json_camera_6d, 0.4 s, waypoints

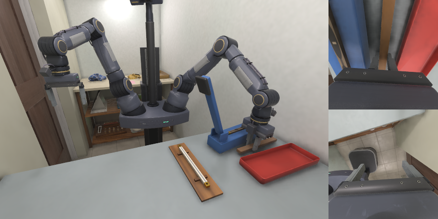R -413 -32 642, 1 91 41, -99 8 -15, 110. L 392 162 661, 0 92 40, 39 37 -84, 22. Base. Camera 445, -1 -91 -41
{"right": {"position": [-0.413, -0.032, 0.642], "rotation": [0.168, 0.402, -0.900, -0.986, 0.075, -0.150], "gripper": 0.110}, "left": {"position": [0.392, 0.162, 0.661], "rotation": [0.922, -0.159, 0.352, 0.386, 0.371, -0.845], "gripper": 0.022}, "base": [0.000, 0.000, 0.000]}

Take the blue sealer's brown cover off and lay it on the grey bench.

{"right": {"position": [-0.413, -0.031, 0.642], "rotation": [0.168, 0.401, -0.901, -0.986, 0.075, -0.150], "gripper": 0.110}, "left": {"position": [0.392, 0.172, 0.666], "rotation": [0.922, -0.159, 0.352, 0.387, 0.370, -0.845], "gripper": 0.000}, "base": [0.000, 0.000, -0.001]}
